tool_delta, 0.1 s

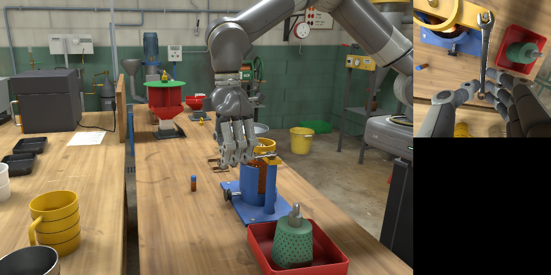R 60 290 748, 5 100 -8, 42 -10 -90, 7, tips 0 -15 175, 30 15 178, 0 15 178, -30 18 178. Camera 486, 0 30 95, 100 0 0

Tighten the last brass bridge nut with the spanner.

R500491499500500501493t500513495i500487495m500485494r500485494
